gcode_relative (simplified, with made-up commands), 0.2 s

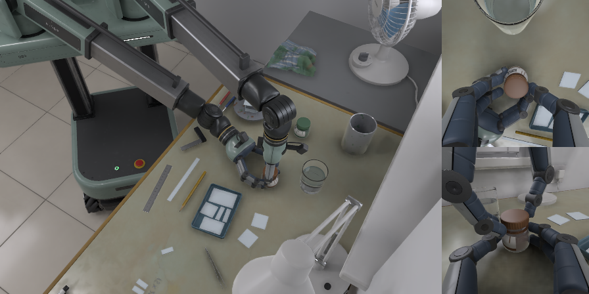R 687 441 21, 84 49 -23, 51 -86 0, 39, tips 0 -29 145, 12 26 146, -12 29 146. L 691 443 58, 0 1 -100, 90 -44 0, 39, tips 0 29 146, 12 -27 147, -12 -28 147. Camera 1259 185 1018, -57 12 -81, 22 97 -1

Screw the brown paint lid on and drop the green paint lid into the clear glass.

T1 G91 G1 X0.0 Y0.0 Z0.0 A0.0 B0.0 C0.0 S24.0
T2 G91 G1 X0.0 Y0.0 Z0.0 A0.0 B0.0 C0.0 S32.1
T2 M100 (thumb) 0.0 4.2 0.1
